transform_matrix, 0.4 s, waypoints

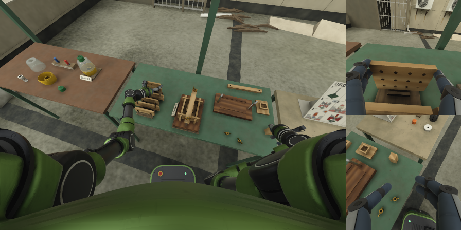R 304 -559 242, 16 -50 -85, -95 -31 0, 50, tips 0 -34 146, 12 33 147, -12 33 147. L 771 162 130, 90 -25 -36, -27 -96 0, 126, tips 0 73 145, 12 -74 146, -12 -73 146. Base. Head 0 62. Camera 99 0 875, 47 0 -88, 0 -100 0
right matrix: 0.264 -0.951 0.162 0.304 -0.806 -0.310 -0.504 -0.559 0.529 0.002 -0.848 0.242; gripper: 0.050; thumb: 0.000 -0.034 0.146; index: 0.012 0.033 0.147; middle: -0.012 0.033 0.147
left matrix: 0.350 -0.265 0.898 0.771 -0.099 -0.964 -0.246 0.162 0.931 -0.003 -0.364 0.130; gripper: 0.126; thumb: 0.000 0.073 0.145; index: 0.012 -0.074 0.146; middle: -0.012 -0.073 0.146
base: 0.000 0.000 0.000
head: 0.002 1.080

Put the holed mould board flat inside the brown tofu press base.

right matrix: 0.264 -0.951 0.163 0.303 -0.806 -0.310 -0.503 -0.559 0.529 0.001 -0.849 0.242; thumb: 0.000 -0.034 0.145; index: 0.012 0.033 0.146; middle: -0.012 0.033 0.146
left matrix: 0.662 -0.199 0.723 0.701 -0.135 -0.980 -0.146 0.085 0.737 -0.001 -0.675 0.205; gripper: 0.114; thumb: 0.000 0.050 0.150; index: 0.012 -0.053 0.151; middle: -0.012 -0.053 0.151
